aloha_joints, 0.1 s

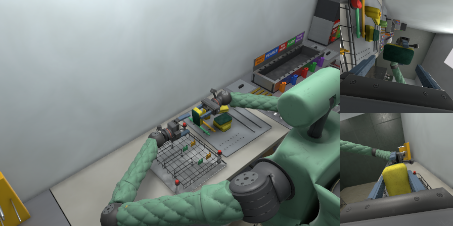R joints 37 47 -49 102 143 -49 -85, 728 -102 1054, -1 100 0, 100 1 0, 58. L joints 57 43 -77 102 158 -34 -8, 725 -23 1032, -3 -100 -4, -3 -4 100, 110. Torso joints 789. Base. Camera -217 740 2171, 62 -43 -66, -61 -79 -6
[0.987, 0.747, -1.351, 1.772, 2.757, -0.597, -0.147, 1.00, 0.653, 0.819, -0.860, 1.786, 2.503, -0.860, -1.479, 0.53, 0.789, 0.000, 0.000, 0.000]

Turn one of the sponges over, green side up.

[0.918, 0.676, -1.275, 1.769, 2.690, -0.530, -0.081, 1.00, 0.652, 0.816, -0.858, 1.784, 2.504, -0.862, -1.480, 0.53, 0.788, 0.000, 0.000, 0.001]
